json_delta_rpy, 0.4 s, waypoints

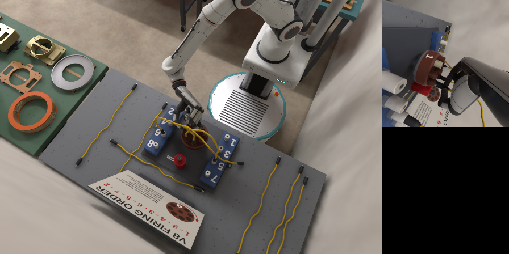R 674 -182 154, 93 15 -34, -17 99 -1, 2, tips 25 48 154, 26 79 157, 9 64 88, -14 62 80, -31 60 72. Base. Camera 977 26 1129, -32 -18 -93, -48 88 -1

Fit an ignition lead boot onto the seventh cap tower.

{"arm": {"position": {"x": -1.5, "y": -0.8, "z": -0.6}, "rotation": {"roll": 0.6, "pitch": -1.4, "yaw": 0.0}, "grip": 0.00, "thumb": {"thumb_x": 2.2, "thumb_y": 16.2, "thumb_z": -7.0}, "index": {"index_x": 3.7, "index_y": -16.9, "index_z": -9.9}, "ring": {"ring_x": -0.7, "ring_y": 0.0, "ring_z": -0.8}, "little": {"little_x": 0.6, "little_y": -0.4, "little_z": 0.1}}, "base": {"forward": -0.1, "left": 0.0, "turn_left": 0.0}}
